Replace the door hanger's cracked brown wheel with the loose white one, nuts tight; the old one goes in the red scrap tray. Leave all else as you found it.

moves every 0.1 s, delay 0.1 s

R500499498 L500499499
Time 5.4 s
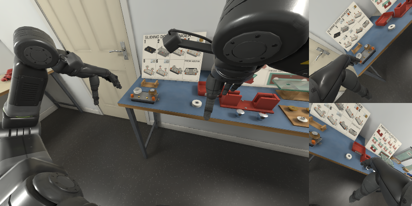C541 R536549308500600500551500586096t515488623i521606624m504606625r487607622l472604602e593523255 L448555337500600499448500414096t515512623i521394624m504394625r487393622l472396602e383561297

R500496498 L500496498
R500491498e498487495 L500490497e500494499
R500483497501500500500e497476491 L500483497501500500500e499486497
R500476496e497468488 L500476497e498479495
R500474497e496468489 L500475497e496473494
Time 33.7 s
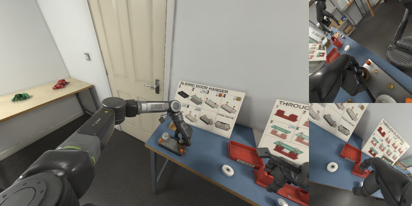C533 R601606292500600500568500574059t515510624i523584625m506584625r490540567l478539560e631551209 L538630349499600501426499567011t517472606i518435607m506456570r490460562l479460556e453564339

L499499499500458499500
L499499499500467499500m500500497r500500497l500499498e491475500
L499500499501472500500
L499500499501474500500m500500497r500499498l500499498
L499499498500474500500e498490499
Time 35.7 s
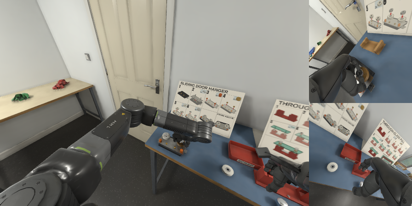C533 R602606292500600500568500574059t515510624i523584625m506584625r490540567l478539560e631551209 L537631348501600500564500423011t517471606i518436607m506455562r490457556l478458551e477564336

L500498499500460500500
L500498499499480500500e512500495
L499498499499494500500
hold
hold
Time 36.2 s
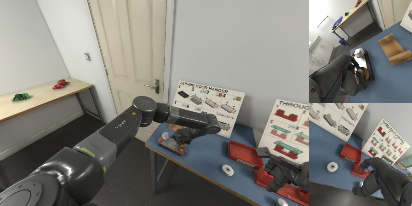C533 R601606292500600500568500574059t515510624i523584625m506584625r490540567l478539560e631551209 L537630348500600501595500469011t517471606i518435608m506455562r490457556l478458551e487560333

L499498499499501500500t501497499i501504499
L499498499500502500500t499500500i500501500
L499498500500505500500t500501500i500499500
L499499500500510500500t499502500i499499500
L499499500500524500500t500503500i500498499
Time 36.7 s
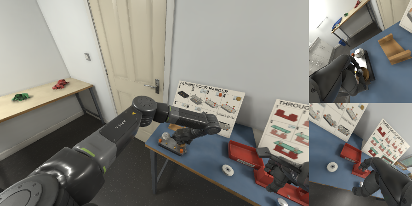C533 R601606292500600500568500574059t515510624i523584625m506584625r490540567l478539560e631551209 L537630348500600500594500465013t517472607i517434608m506455562r490457556l478458551e486560333

L499499500500542500500e482485508
L498499500500554500500i500499499
L498499500500557501500
L498499500500557501500m500501502r500501502l500501501e462481510
L499499500500558500500m500501505r500502504l501502503
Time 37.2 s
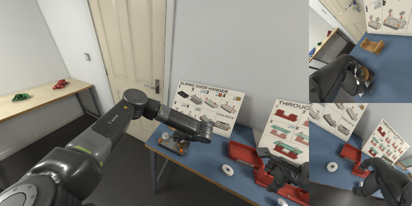C533 R601606292500600500568500574059t515510624i523584625m506584625r490540567l478539560e631551209 L537630348500600500547500412016t517475607i517432607m506455562r490457556l478458551e476554337

L499499500500558500500m500501506r500501503l501503504e454486507
L499500500500557500500m500500506r500501506l501502505
L499499500499558500500m500500506e453488502
Re500499500 L498499500499557500500m500500505
L499499500500548500500m500500504r500500502l500500502
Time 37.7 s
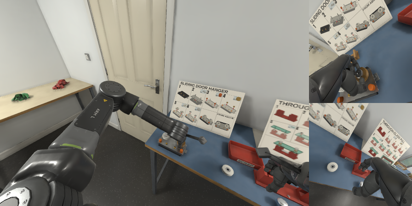C533 R601606292500600500568500574059t515510624i523584625m506584625r490540567l478539560e631551209 L537630348499600500448500415016t517475607i517432607m506456570r490459562l479461556e454546340

L500498501500535499500r500500502
R499502499500500500500 L500501500499525499500l500500502
L500499500499522500500r500500502
L499499500499522500500r500501501
L499499500500521500500e511484497
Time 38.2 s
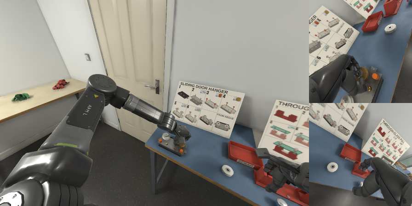C533 R602607293500600500568500574059t515510624i523584625m506584625r490540567l478539560e631552209 L537631348499600500407499462016t517475607i517432607m506456574r490459565l479461559e449540339

L499499501501519500500e502500500
L500499500500518500500
L500499500500517500500
L499500499500517500500e482535503
L499499499500517500500
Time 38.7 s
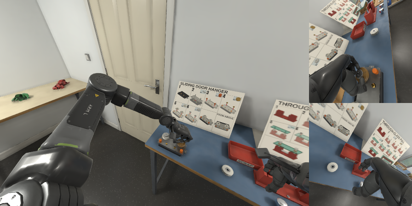C533 R601607293500600500568500574059t515510624i523584625m506584625r490540567l478539560e631552209 L538631349499600500400499495016t517475607i517431607m506456574r490460566l479461559e448541339

L498499500500517500500e490531501
R500499499 L499499499500524500500e498536501
L499499500500535500500
L500499499500545500500
L500499499500553500500
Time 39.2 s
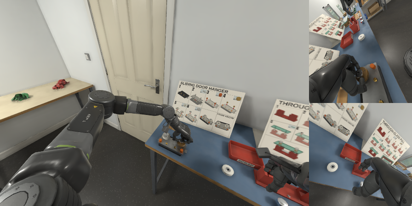C533 R602606292500600500568500574059t515510624i523584625m506584625r490540567l478539560e631551209 L537630349499600500407499535016t517475607i517431607m506456574r490460566l479461559e445558340

L500500498500556500500
L500499498500558501500e562507495
L500499498500558501500
L499499499500558501500
L499499499500553501500e556498483
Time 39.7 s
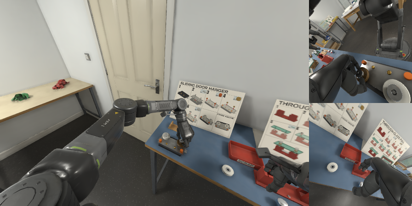C533 R601606292500600500568500574059t515510624i523584625m506584625r490540567l478539560e631551209 L538630348501600500478500597016t517475607i517431607m506456574r490460566l479461559e470565338

L499498499501534501500
hold
hold
L498499501501500501500
Lt500499499
